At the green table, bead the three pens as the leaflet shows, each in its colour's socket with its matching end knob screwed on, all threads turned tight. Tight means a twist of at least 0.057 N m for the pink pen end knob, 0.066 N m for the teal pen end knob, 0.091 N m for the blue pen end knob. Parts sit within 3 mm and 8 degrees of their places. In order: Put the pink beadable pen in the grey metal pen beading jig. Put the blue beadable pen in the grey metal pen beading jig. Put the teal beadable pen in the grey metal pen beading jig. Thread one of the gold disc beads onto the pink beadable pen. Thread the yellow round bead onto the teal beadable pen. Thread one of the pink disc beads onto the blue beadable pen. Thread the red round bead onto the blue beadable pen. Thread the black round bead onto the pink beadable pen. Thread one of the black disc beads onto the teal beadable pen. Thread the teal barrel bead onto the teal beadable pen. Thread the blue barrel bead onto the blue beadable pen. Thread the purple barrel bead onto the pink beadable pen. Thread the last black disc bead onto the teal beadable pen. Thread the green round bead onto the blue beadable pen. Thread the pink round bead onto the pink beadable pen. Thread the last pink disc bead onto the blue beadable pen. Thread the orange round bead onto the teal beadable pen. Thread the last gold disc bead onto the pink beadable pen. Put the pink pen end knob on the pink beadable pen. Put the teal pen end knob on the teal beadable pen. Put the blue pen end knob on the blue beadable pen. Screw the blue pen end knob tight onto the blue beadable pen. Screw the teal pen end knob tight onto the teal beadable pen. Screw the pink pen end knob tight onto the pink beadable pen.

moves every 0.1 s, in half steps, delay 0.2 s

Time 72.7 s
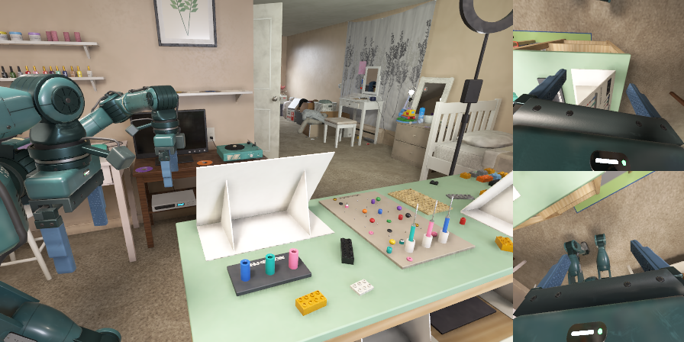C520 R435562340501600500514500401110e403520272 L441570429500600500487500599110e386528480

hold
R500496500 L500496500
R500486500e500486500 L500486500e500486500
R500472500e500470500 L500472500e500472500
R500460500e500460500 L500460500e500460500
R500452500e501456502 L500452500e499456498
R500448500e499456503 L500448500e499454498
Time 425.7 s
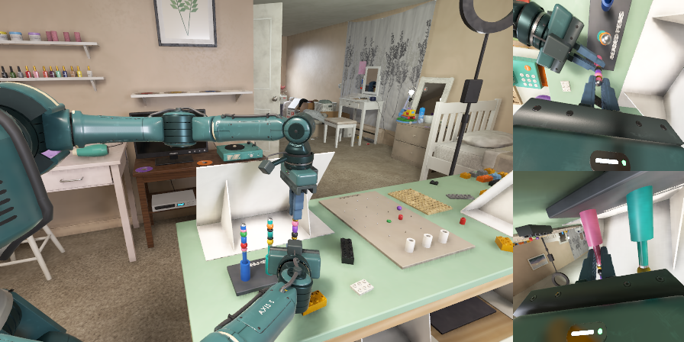C520 R525605402514522596401501514009e475571289 L525584397501600499497501600012e453534420

L500500500500612500500
L500500500500614500500e499488503
L500500500500614500500
L500500500502612499500
L500500500502606499500
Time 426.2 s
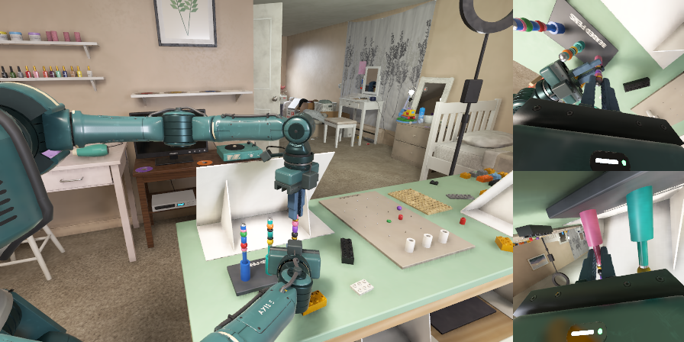C520 R525605402514522596401501514009e476572289 L525584397501600498585500553012e453532421

L498500501500582500500
L500500500500554500500
L500500500500540500500
L500500500500538500500
L500500500500538500500
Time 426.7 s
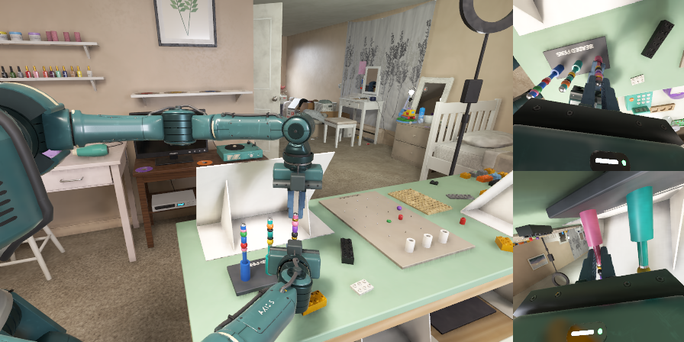C520 R525605401514522597401501514009e476572289 L525584397501600498598499481012e453533421

L500500500500542500500
L500500500500566500500e502494499
L500500500502594499500
L500500500502610499500
L501500502500612500500
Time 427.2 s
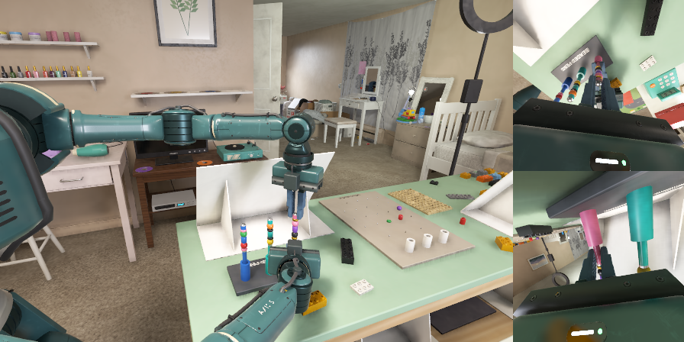C520 R525605402514522597401501514009e475572289 L525584397501600498577498437012e453532421

L501500502500604500500e500494500
L498500501502590499510
L498500501502556499508
hold
hold
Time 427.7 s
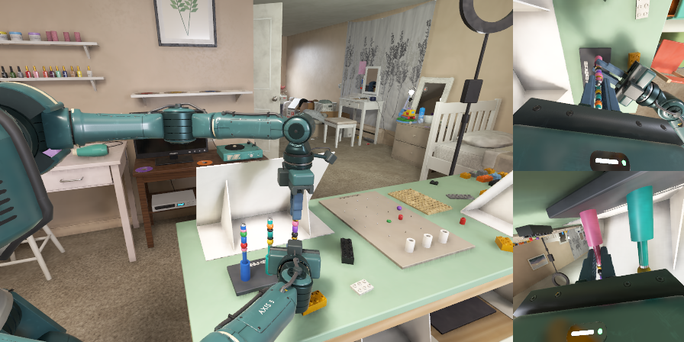C520 R525605402514522596401501514009e475571289 L525584397501600499497499400021e453531421

L502500499500492500500
L500500500500462500500
L500500500500428500500
L500500500500404500500
L500500500500392500500e502498499
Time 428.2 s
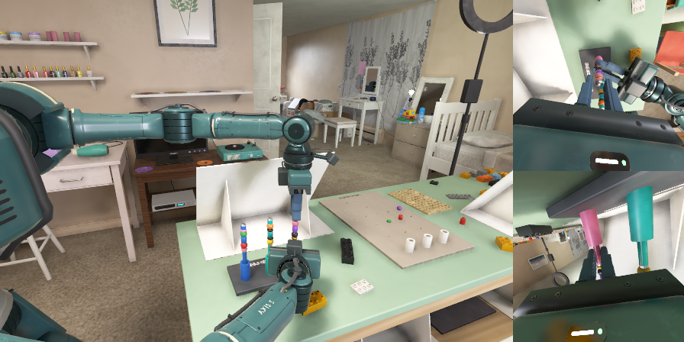C520 R525605401514522597401501514009e475571289 L525584397501600499512499401020e453532421

L500500500498388501500
L500498500500388500500
L500500500500386500500
L500502500500386500500e500500500
L500500500498388501500
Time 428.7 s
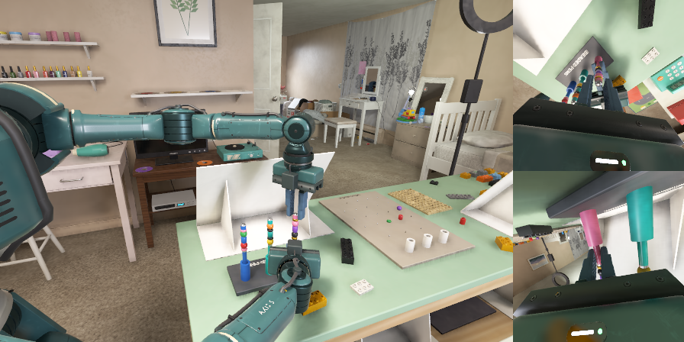C520 R525605402514522596401501514009e476572289 L525583397501600499590499456020e453533421

L500498500500388500500
L499500498500388500500
L500500500500388500500e502500499
L500500500498386501500
L500500500498386501500
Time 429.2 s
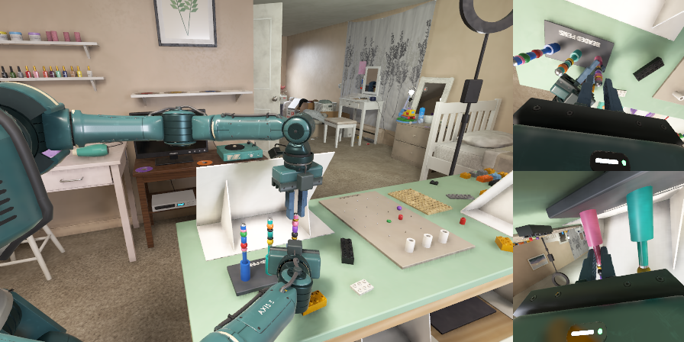C520 R525605402514522597401501514009e475572289 L525584397501600499583500556020e453533420

L500500500500388500500
L500500500500388500500e502500499
L500500500500388500500
L501500502500388500500
L500500500498388501500
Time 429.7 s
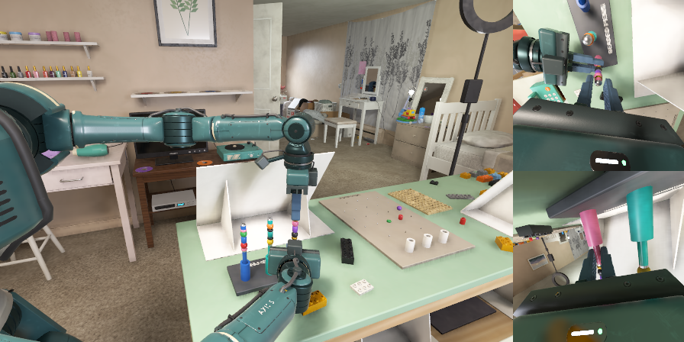C520 R525605401514522596401501514009e475572289 L525584397501600499493501600020e453534420

L499500498498388501500e498502501
L500500500500388500500
L500498500500386500500
L500500500500386500500
L500500500500388500500e500500500
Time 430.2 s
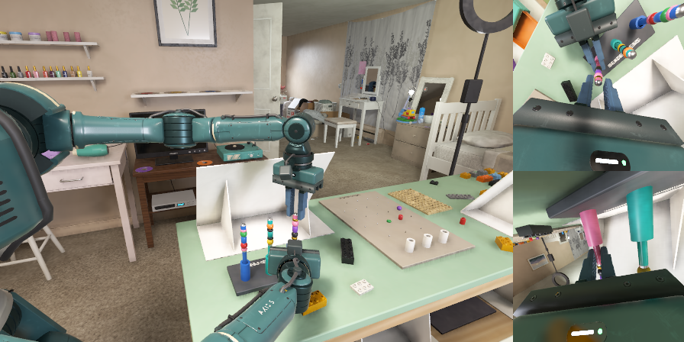C520 R525605402514522596401501514009e476572289 L525583397501600499411501545020e453535420

L500500500500388500500
L501500502500388500500
L500500500500396500500
L498500501500410500500
L500500500500446500500
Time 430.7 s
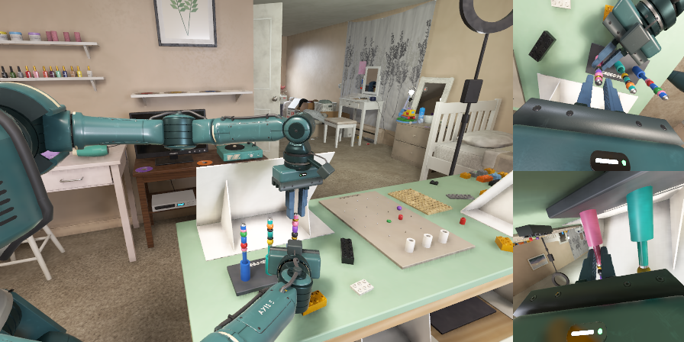C520 R525605402514522597401501514009e475572289 L525583397501600499416500446020e453537419

L500500500500480500500
hold
hold
L500500500500500500480
hold
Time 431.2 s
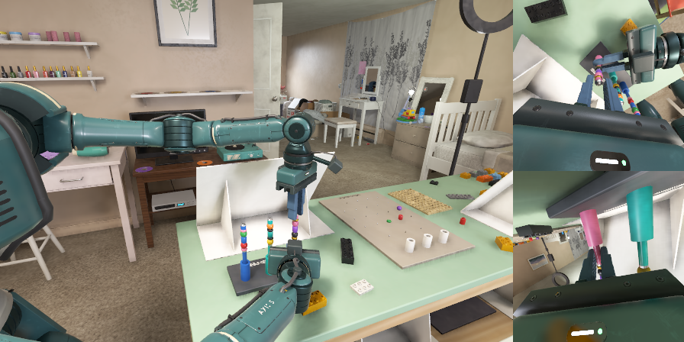C520 R525605401514522597401501514009e475572289 L525583397501600499438500421020e453537419

hold
hold
L500500500500508500500
L500500500500538500500
L500500500500572500500e500488504
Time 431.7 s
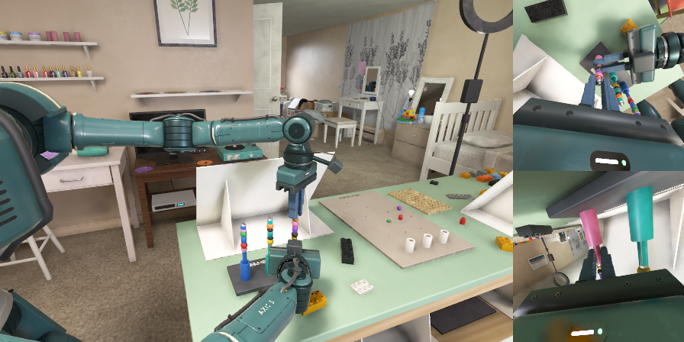C520 R525605401514522597401501514009e475572289 L525583397501600499438500422012e453537419

L500500500500596500500
L500500500500606500500
L500500500500612500500
L500500500500612500500
L500500500500612500500
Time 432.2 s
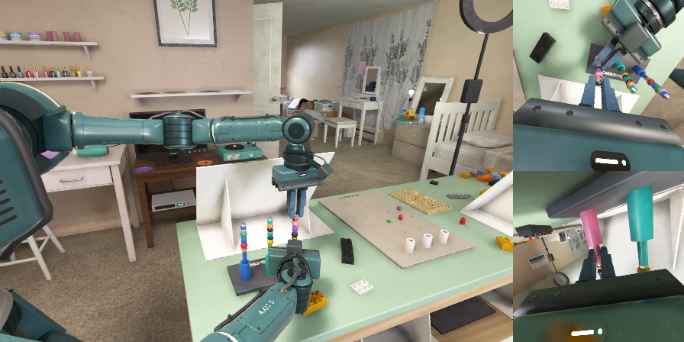C520 R525605401514522597401501514009e475572289 L525583397501600499401501486012e453536420

L500500500501612502500
L500500500501614502500e500486500
L498500501500614500500
L498500501500612500500
L498500501502612499500
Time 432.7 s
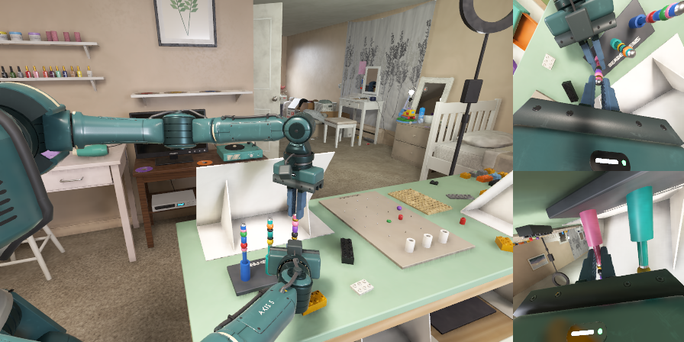C520 R525605401514522597401501514009e476572289 L525583397501600498439502579012e453534420

L500500500502612499500
L500500500503612501500
L501500502503614501500e503490497
L499500503500614500500
L499500503500612500500
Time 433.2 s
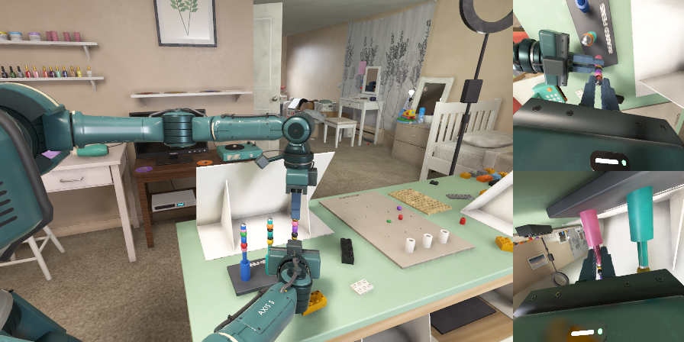C520 R525605401514522597401501514009e475572289 L525583397501600499537501593012e453533420

L500500500502612499500
L500500500502612499500
L500500500500612500500e500494500
L501500502500614500500
L501500502502614499500
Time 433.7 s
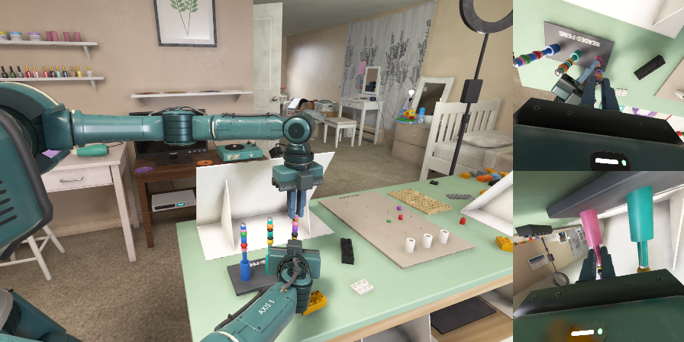C520 R525605402514522596401501514009e475571289 L525583397501600498599500515012e453533420

L498500501502612499500
L498500501500612500500e501494502
L500500500500612500500
L501500502500612500500
L500500500500604500500
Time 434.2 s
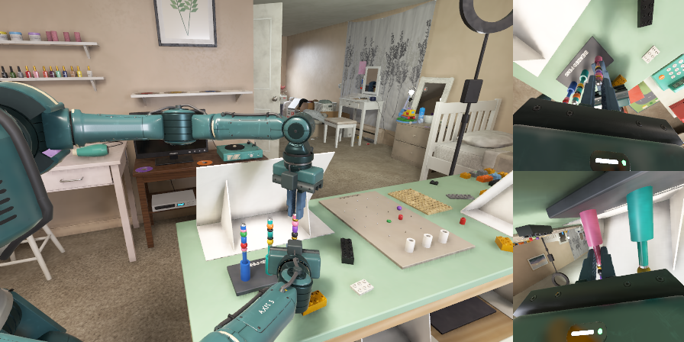C520 R525605402514522596401501514009e476571289 L525583397501600498563498422012e453532421

L500500500502588499510
L500500500502554499508
L500500500500520500500
hold
L500500500500494500500
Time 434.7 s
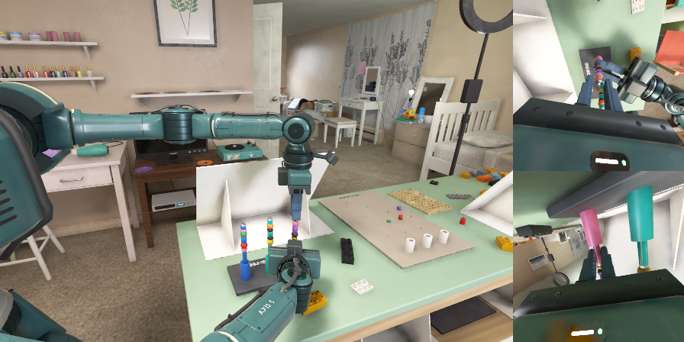C520 R525605401514522597401501514009e475571289 L525583397501600499494499400020e453532421

L500500500500462500500e502494499
L500500500500426500500
L500500500500402500500
L500500500500392500500
L500500500500388500500e502500499
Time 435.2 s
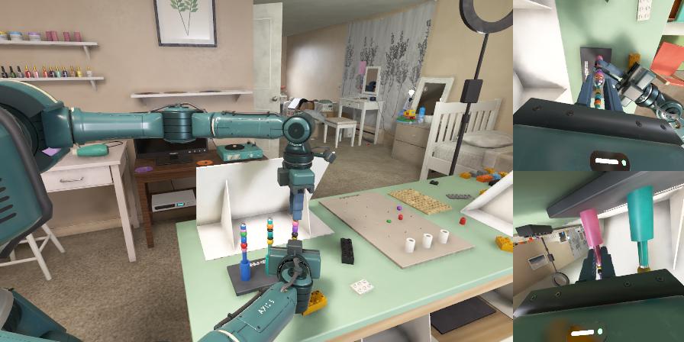C520 R525605401514522596401501514009e475571290 L525583397501600499530499405020e453532421

L500500500500388500500
L500498500500388500500
L500500500498388501500e500502500
L500500500498388501500
L500500500500386500500
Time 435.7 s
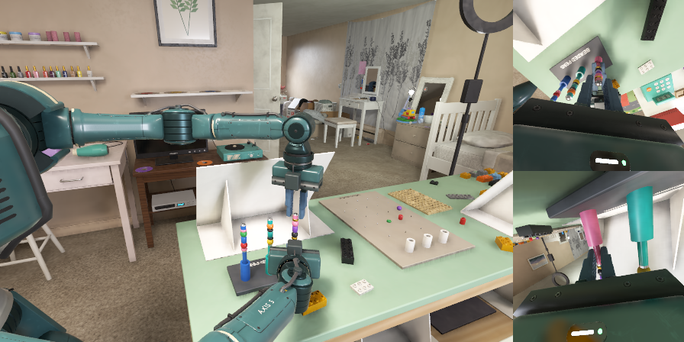C520 R525605402514522597401501514009e475571289 L525583397501600499597499477020e453532420

L499500498500386500500e500502500
L500500500500388500500
L501500502500388500500
L500500500500388500500e502498499
L499500498498388501500
